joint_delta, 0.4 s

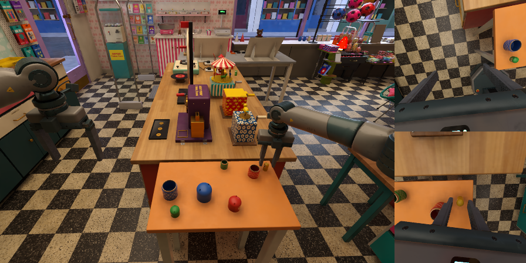R joints 83 37 -92 70 -94 81 -137, 730 -310 42, 0 0 -100, -15 -99 0, 42. L joints 95 59 -83 104 -85 100 -134, 576 375 230, 0 0 -100, 0 -100 0, 128. Torso joints 690. Base. Camera 144 1 631, 82 0 -58, 0 -100 0

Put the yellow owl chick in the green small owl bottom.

R500499500497501501498472
